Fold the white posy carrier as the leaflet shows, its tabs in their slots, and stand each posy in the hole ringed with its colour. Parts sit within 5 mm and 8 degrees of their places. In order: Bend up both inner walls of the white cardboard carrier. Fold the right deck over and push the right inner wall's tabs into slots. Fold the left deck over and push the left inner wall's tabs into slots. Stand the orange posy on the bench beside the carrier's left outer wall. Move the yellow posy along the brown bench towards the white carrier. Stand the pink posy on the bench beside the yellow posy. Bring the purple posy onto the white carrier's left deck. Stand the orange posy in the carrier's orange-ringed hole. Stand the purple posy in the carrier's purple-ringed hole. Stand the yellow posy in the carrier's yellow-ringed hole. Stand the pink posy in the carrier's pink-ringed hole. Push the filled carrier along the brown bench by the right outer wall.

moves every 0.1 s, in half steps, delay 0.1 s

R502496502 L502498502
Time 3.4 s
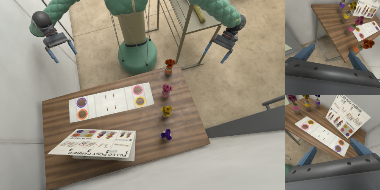C572 R379682367540561432444457429110e281726467 L595713377456567440412483544110e521599412

R502494502 L502496502
R502488502e505494495 L502490502e499500496
R501480504e505486497 L502480502e499490496
R501470504e505476497 L501472504e501480494
R501464504e505470497 L501466504e499474494
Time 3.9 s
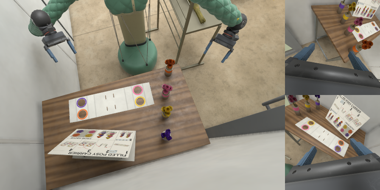C572 R379679367540561432444458429110e281724467 L595710377456567440412483544110e520597412

R502456502e503462494 L504458503e499468496
R502448502e504458490 L504450503e496464497
R502446502e504456488 L502446502e494462497
R502446502e504456490 L502448502e494462497
R501454504e503460494 L502456502e499466496
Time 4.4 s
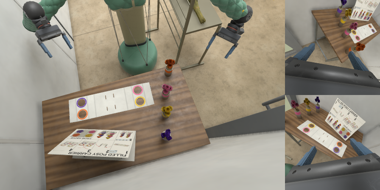C572 R379666367540561432444458429110e281712467 L595698377456567440412483544110e520585412

R501456504e505464495 L502458502e499468496
R502456502e505464493 L502458502e499470496
R502456502e505464493 L502460502e499470494
R502458502e505464495 L502460502e499470494
R504458503e505464495 L501460504e499470494
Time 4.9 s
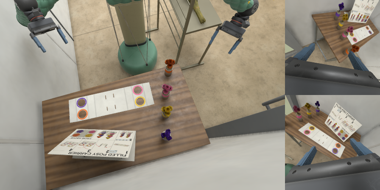C572 R379655367540561432444458429110e281701466 L595687377456567440412483544110e520574412

R501454504e505462495 L503456505e499468496
R501456504e505464495 L504458503e499468494
R502456502e505462495 L502456502e499466496
R504454503e503460492 L502456502e497466495
R501456504e503462492 L502458502e499468496
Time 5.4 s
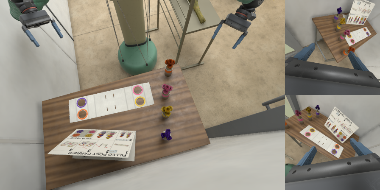C572 R379644367540561432444458429110e281689467 L595675377456567440412483544110e520562412

R501460504e505466495 L502460502e499472494
R502458502e505466495 L501460504e499472494
R502454502e505462493 L504458503e499468494
R501456504e505462495 L504456503e499466494
R503454505e505460495 L501454504e499466496
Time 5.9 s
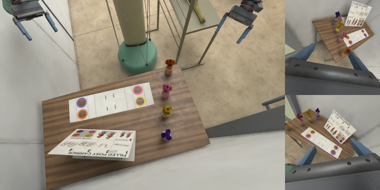C572 R379632367540561432444458429110e281678467 L595664377456567440412483544110e520551412

R503454505e505462493 L501456504e497468495
R501456504e505462493 L502458502e499468496
R502454502e505462493 L502458502e499468496
R502456502e505462493 L504458503e499468494
R501458504e505464495 L504460503e499470494
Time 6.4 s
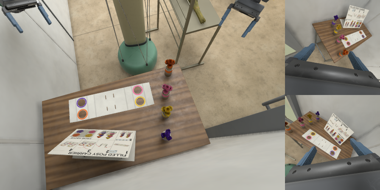C572 R379621367540561432444458429110e281666467 L595652377456567440412483544110e520539412

R501460504e505466497 L504462503e499470494
R501468504e506470499 L501468504e501474492
R504476503e507480497 L501476504e499484492
R504484503e505490493 L502486502e499496494
Le499506496
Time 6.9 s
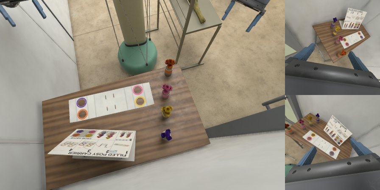C572 R379613367540561432444458429110e281657468 L595645377456567440412483544110e521530412

hold
R501496504
L503496505
hold
R504500499502502500500 L502500502
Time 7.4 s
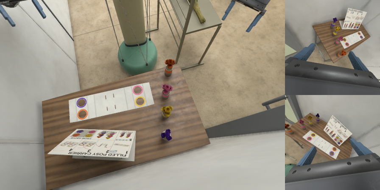C572 R379613367540561432444458429110e281656468 L595644377457567440412483544110e521530412

R512514486506506499500 L500506498502504498500
R523530469512510498500 L501518492509508495500
R534546451517514495500 L504536487513510492500
R541558438521518493500 L507552485518514489500
R543562436523520496500e569538422 L514562488523516483500
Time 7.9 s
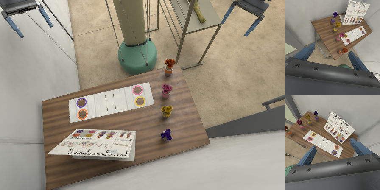C572 R384622358536568435436467430110e286658460 L595651375456573448414483548110e519534409

R543560438523520498500 L521564493526516480500
R544560440523520496500 L526562500526514478500
R542558444521522495500 L529556507526514478500
R540558444521522497500 L535552510524514478500
R542558442520522499500 L539550508524514476500
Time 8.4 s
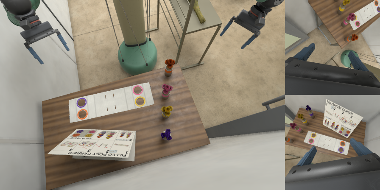C572 R396640340527580446422485439110e303667442 L601668373466591475419486557110e512553401

R542558440520522499500e583526441 L543544507522514475500
R542560438520524499500 L546542505522516475500
R543562436518524499500 L550538506523516473500
R541560438518524501500 L550532506523514473500
R538558441518524501500e571500447 L549526508521514473500
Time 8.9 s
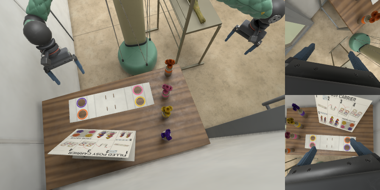C572 R406656323518588457411496454110e323672427 L612679374485599497425491565110e508572396

R542558440518526501500e560482443 L553522509521516471500
R540558440516526503500e564478444 L556516507521516473500e499572494
R538554441514524502500e560470445 L556512505521516473500
R534548451512522502500e553470450 L556510503519516473500
R527536460510518502500 L556506503519516473500
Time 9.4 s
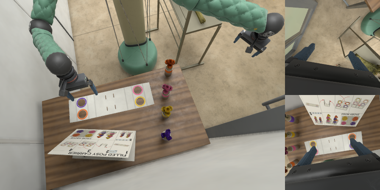C572 R417675304507595471402500478110e338668414 L628686374514597519434495575110e505589394

R521528471508514501500 L557500501521516471500
R515516482504508503500 L555496499519516471500
R508508489502506502500 L555492499519518471500
R505502497 L555488497519518473500
L552484494519516473500
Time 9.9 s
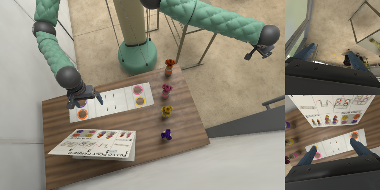C572 R421681298502597476401499488110e346666408 L642686373540586531445496583110e503606394

L552482492519518473500
L548480490519520473500
L547476487519518473500
L545474485519518473500
L543470485519520471500
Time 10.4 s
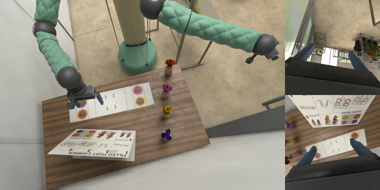C572 R422682298502597476401499488110e347666408 L656681370567564536459492591110e503622396

L539468484519520473500
L533468481518520475500
L530466479519520473500
L528464478521520473500
R502496502 L524464478520520475500
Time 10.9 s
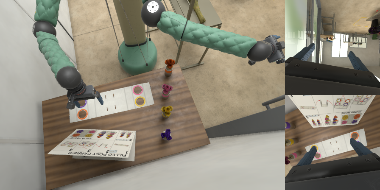C572 R422682298502597476401499488110e347666408 L666672364587538531474483595110e503637400

L520464475520520475500
L514464474520520475500
L512464474520520475500
L508464473522520475500
L504464472522518475500
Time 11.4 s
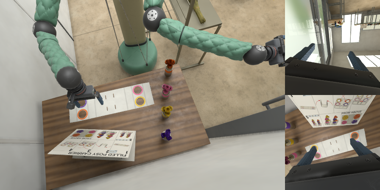C572 R422682297502597476401499488110e347666408 L670663356598511518486469594110e504652405

L501466472522518475500
L497468471522520475500
L492470472522520477500
L488472472524518478500
L486474471526518476500
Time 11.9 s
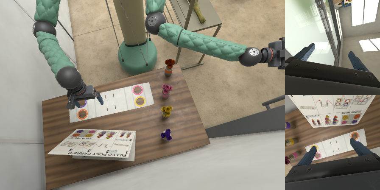C572 R422682297502597476401499488110e347666408 L669654347599487500493451587110e506667413

L486480475524516480500
L487486482517514484500
L490490488512510490500
hold
L500496500500502498500
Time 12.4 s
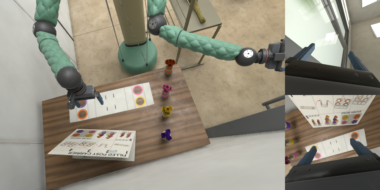C572 R422682298502597476401499488110e347666408 L665651341595474485495437578110e509679421

hold
hold
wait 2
R501494504 L501494506
R501492506
L501494504
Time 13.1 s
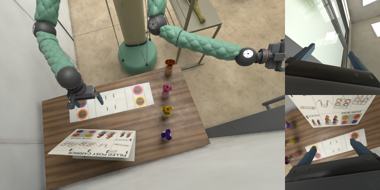C572 R422682298502597476401499488110e347666408 L665651341595473485495438578110e509680421

L501496504
hold
hold
B500497500
B500489499
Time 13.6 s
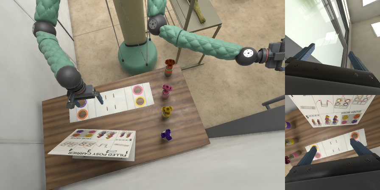C572 R422681298502597476401499488110e346666408 L665650341595473485495438578110e509679421

B500477498
B501466497
L484486501500500498500 B501458496
B501454494
B501453494
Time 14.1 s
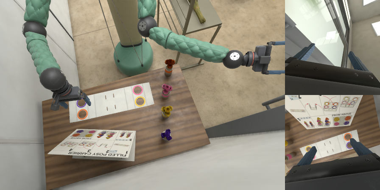C572 R402681296502597476401499489110e330666407 L646650337595473484496437578110e493679419

B500455495
B500461496
B501471496
B500482497
hold
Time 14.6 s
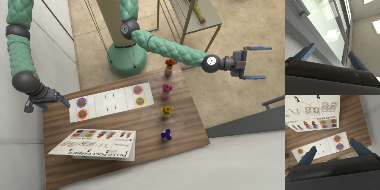C572 R379681294502597476400500491110e308666406 L623650331595473482497438578110e471680415

hold
hold
hold
hold
hold
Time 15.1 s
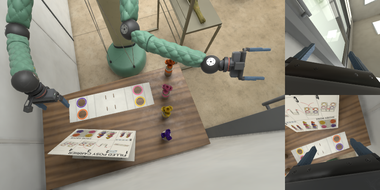C572 R378681294501597476400499491110e305666406 L623651331595473482497437578110e468680415

hold
hold
hold
R497514506 L491502505506506499500
R489538507 L479506505514512500500
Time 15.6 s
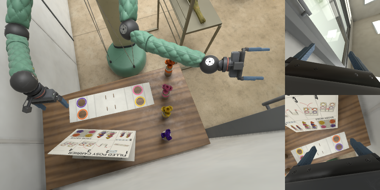C572 R377682294502597476400500491110e305666406 L621650330594473481497437578110e468680415

R479562507 L469514504522518499500
R471578506 L467518504529520496500
R469588508 L463526503529522496500
R471588508500500500500e503530521 L466524501527524496500
R472590510506496501500e512526514 L462528499527526495500
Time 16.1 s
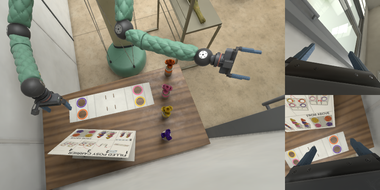C572 R370702296502597476400500491110e301672412 L612656331588478459508421560110e459685420

R474588511512494504500e518518504 L460528497525528495500
R476586511516492504500e525510495 L459524492523528495500
R476590511518490502500e529510492 L455520490521530493500
R478586511518492502500 L453512488517530490500
R480586512518492502500 L453510488518528486500e537554555
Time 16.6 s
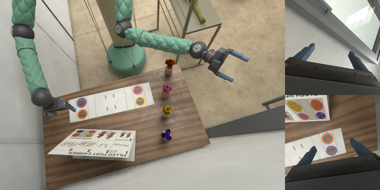C572 R362728298501599489401499484110e302677416 L600663328573486433516409537110e456695431

R487578510514492502500 L453506486517528482500e547554557
R493562507510494501500 L454502484517528482500e559554558
R499546506506496501500 L456504484517526480500e567550561
R502532502 L455506486517526478500e569544560
R502520502 L453510490517526476500e571540560
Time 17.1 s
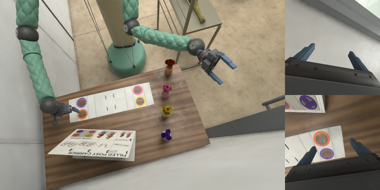C572 R359746299500600500402500478110e307680416 L586665323551488415507402518110e466710448

R502508502 L453512492517526478500
L455514492517524478500
L454518494517524478500
L454520498519526480500e573516546
L454524500519526480500e569512541
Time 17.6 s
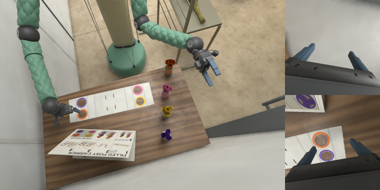C572 R359749299500600500402500478110e308681416 L573670321528496404488401501110e483719464

L453526502519526480500e567508539
L453530506521526481500e570506537
L455528508520526483500e566502531
L454528510518526482500e563498527
L449524507518526482500e560494520
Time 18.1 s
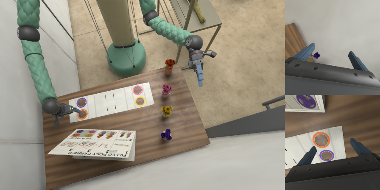C572 R360749299500600500402500478110e308681416 L560678322506512401470406487110e499723477

L443522507520526483500e551490511
L433514503521524481500e540490499
L421508502521522479500e531488492
L411506500523522479500e522488485
L405502502523520479500e517486476
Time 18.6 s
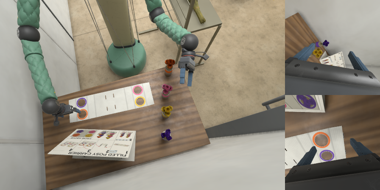C572 R360749299500600500402500478110e308680415 L541684322488532406449417478110e511722483

L403504501523518477500e510488471
L403504501523518477500e506486467
L401506503523516477500e503484460
L403512503523514477500e499486460
L405516503525514475500e496484455
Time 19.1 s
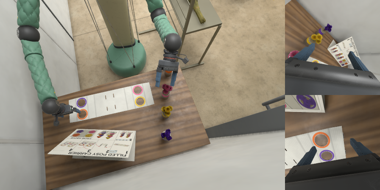C572 R360749299500600500402500478110e308680415 L515687322484555418429436471110e514719478

L408522506525514475500e494482453
L416532509525512477500e492484457
L422540510527510477500e487486458
L430548513527510477500e487486460
L437556516527508477500e487486464
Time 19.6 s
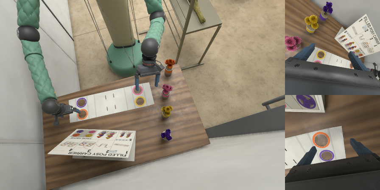C572 R360749299500600500402500478110e308680416 L491696323491576436413462468110e512716469

L447570517529508478500e486488468
L457574519529508478500e486490470
L469574520525506481500e487492476
L480566517520504485500e488494482
L488552515516502488500
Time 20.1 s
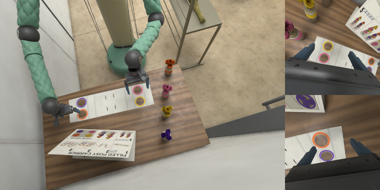C572 R359749299500600500402500478110e308681416 L479716328505590457406489467110e509715464

R501496504 L494538511511502491500
L499518508
L501504504502500500500
hold
hold
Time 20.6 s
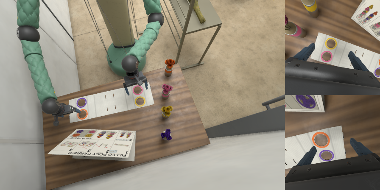C572 R359749299500600500402500478110e308681416 L477723329509593464405497468110e509715463

L500496502
hold
L500496502
hold
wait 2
L500496500e510490485
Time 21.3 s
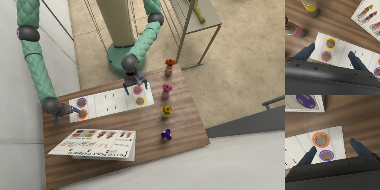C572 R359749299500600500402500478110e308681416 L477723329509593464405497468110e509714463

Le541476477
Le566464472
L504498503e570458471
Le568454471
Le565450468
